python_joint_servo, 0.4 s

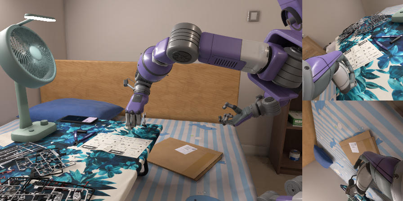R joints 117 33 -124 130 -24 -60 -88, 483 52 246, 63 73 25, 29 7 -95, 23, tips 17 21 107, 17 73 108, 6 43 74, -10 40 66. L joints -23 125 35 79 -88 93 -30, 496 509 241, 1 2 -100, 69 -72 -1, 0, tips 18 -36 106, 19 -55 107, 7 -45 64, -10 -42 58. Torso joints 191. Camera -267 903 563, 82 -51 -24, -53 -85 1
right.servo_j([2.037, 0.582, -2.156, 2.272, -0.415, -1.047, -1.528])
right.gripper.move(0.023)
right.move_thumb(0.017, 0.021, 0.107)
right.move_index(0.017, 0.073, 0.108)
right.move_middle(0.006, 0.043, 0.074)
right.move_ring(-0.010, 0.040, 0.066)
left.servo_j([-0.407, 2.180, 0.602, 1.374, -1.540, 1.621, -0.527])
left.gripper.move(0.000)
left.move_thumb(0.018, -0.036, 0.106)
left.move_index(0.019, -0.055, 0.107)
left.move_middle(0.007, -0.045, 0.064)
left.move_ring(-0.010, -0.042, 0.058)
torso.move(0.191)

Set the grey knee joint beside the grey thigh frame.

right.servo_j([2.038, 0.583, -2.156, 2.272, -0.414, -1.046, -1.528])
right.move_ring(-0.010, 0.040, 0.065)
left.servo_j([-0.472, 2.205, 0.607, 1.349, -1.518, 1.570, -0.492])
left.move_thumb(0.018, -0.039, 0.104)
left.move_index(0.020, -0.052, 0.106)
